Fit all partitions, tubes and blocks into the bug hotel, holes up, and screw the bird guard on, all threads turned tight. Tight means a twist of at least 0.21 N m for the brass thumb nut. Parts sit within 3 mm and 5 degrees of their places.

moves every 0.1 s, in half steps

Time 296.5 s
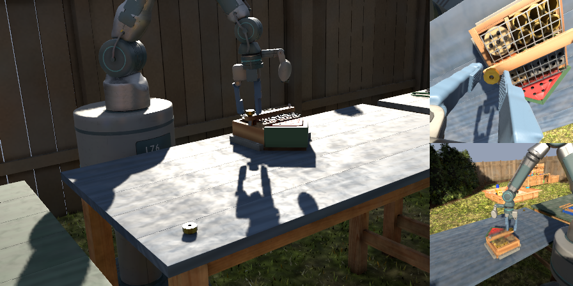C515 R528578615505600499600495496037e466440634

R495498518500376500500
R489498516502378500500
R485498515502378501500
R484496513502378501500
R481498509500376500500
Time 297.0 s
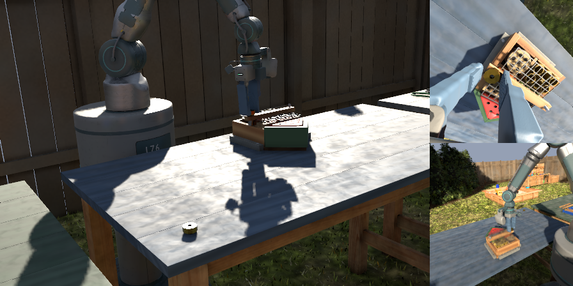C515 R526578619502600504551495586037e466440634

R480498505500378500500
R477498501501378502500
R478496498500378502500
R481498494500376502500
R482498490499378502500
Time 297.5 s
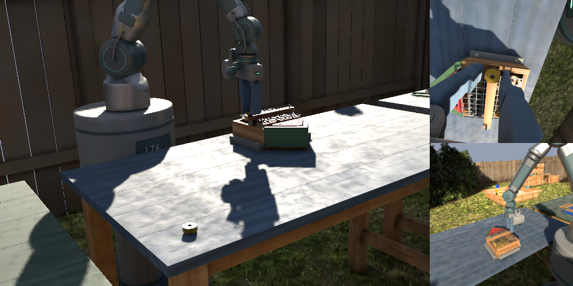C515 R521578619497600504448495585037e465439634

R485498486499378502500
R487496485500378500500
R491498482500378500500
R495498481501378502500
R499498480498378502500
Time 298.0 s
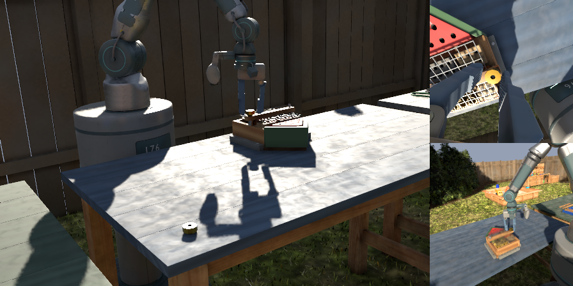C515 R519578615494600499400494495037e465439634

R503496482498376500500
R506496485500382500500
R506498489500412500500
R507498495500446500463
R501498501500476500500
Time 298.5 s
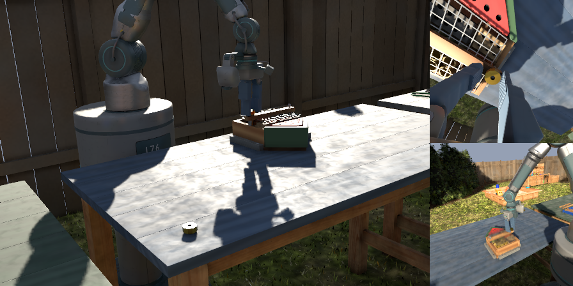C515 R521578612497600495439494421035e465439633

hold
hold
R496498501
hold
hold
R494498502500522500500
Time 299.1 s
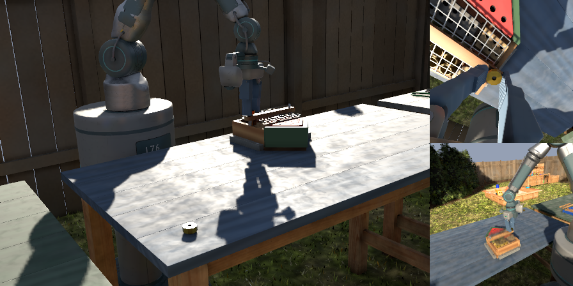C515 R521578612497600495441494419027e465439634

R492498506499548498500
R490498510499582498500
R488498514500606500500
R491498518501620498500
R495498520501624498500
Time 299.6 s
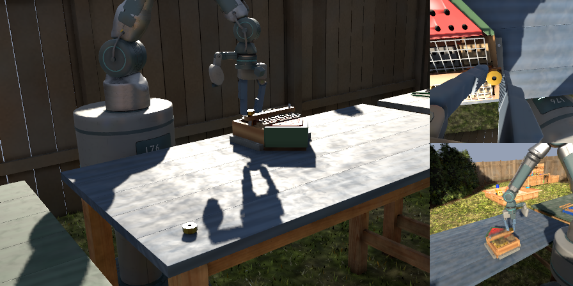C515 R520578615495600498401494489027e465439634

R497498520500624498500
R502498520502622498500
R506498517502622498500
R509498516501624497500
R512498513502624499500
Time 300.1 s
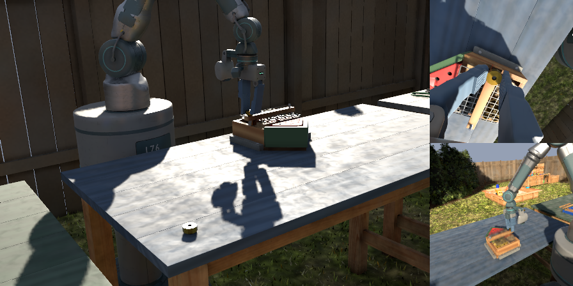C515 R521578618496600503443495582027e465440634

R515498510500624497500
R517498507499624497500
R518498503501624496500
R518498499500622496500
R518498495499622496500
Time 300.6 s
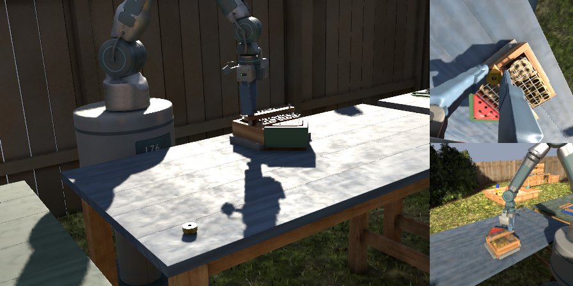C515 R525578618501600504545496589027e466440634

R516498492499624496500
R514498489500624496500
R511496486500624497500
R508496484499624497500
R504496482499624497500
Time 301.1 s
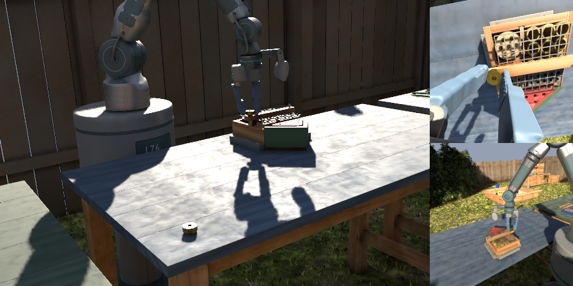C515 R527578615504600501600496502027e466440633

R500496482499624496500
R495496482498624496500
R491496484497624497500
R488496486497624499500
R488496489497618500500
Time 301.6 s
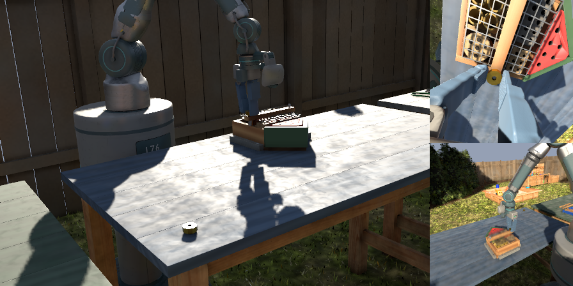C515 R525578612502600496549495413027e465440633

R489496492498588499500
R491496496498554499500
R495496496498526499500
hold
hold
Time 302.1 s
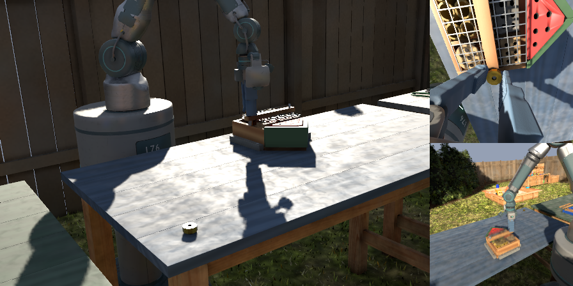C515 R524578612501600495515495401027e465440633

hold
R499496496498500500510
R499496494498496500500
R501496494498478500500
R504498499498454500500
R509498504498424500500
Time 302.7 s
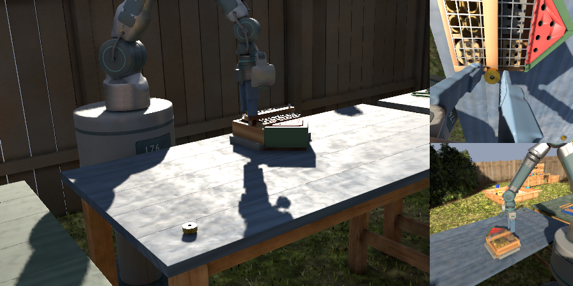C515 R525578611502600494536494407037e465440633

R513498506500400500500
R513496511500390500500
R510498513500386500500
R506498516500386500500
R503498517501386502500
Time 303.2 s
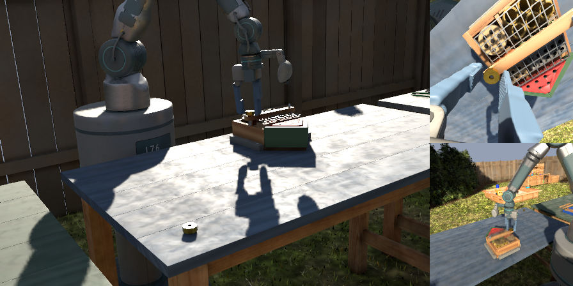C515 R528578614505600498597494478037e466440633

R499496517501386502500
R496496519500386502500
R492498517500386500500
R489498516502386501500
R486498513502386501500
